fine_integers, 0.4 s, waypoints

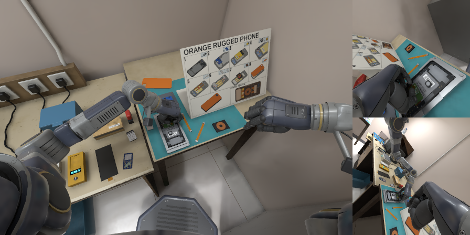R 349 -172 222, 23 40 -89, 11 90 43, 0, tips 21 44 80, 17 48 124, 6 43 74, -10 40 66, -22 39 60. L 460 65 23, 1 -1 -100, -30 95 -1, 3, tips 17 -33 107, 18 -60 108, 6 -43 74, -10 -40 66, -21 -39 60. Base. Head 6 56. Camera 103 7 604, 55 6 -83, 11 -99 0
34937,-17240,22154,2320,28643,6283,0,2123,4406,8025,1740,4753,12409,581,4344,7414,-1025,4031,6605,-2232,3871,5985,45978,6478,2325,-4762,31006,-139,327,1745,-3341,10655,1836,-6000,10808,623,-4337,7393,-1004,-4024,6616,-2138,-3908,5959,0,0,0,1056,9786

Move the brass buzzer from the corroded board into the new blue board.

34934,-17225,22159,2322,28643,6287,0,2120,4389,8072,1739,4763,12412,580,4292,7459,-1023,4033,6596,-2229,3872,5977,45972,6476,1621,-4758,31010,-147,312,1739,-3334,10655,1787,-6013,10754,629,-4414,7425,-997,-4027,6608,-2138,-3913,5922,7,-5,-2,1030,9771
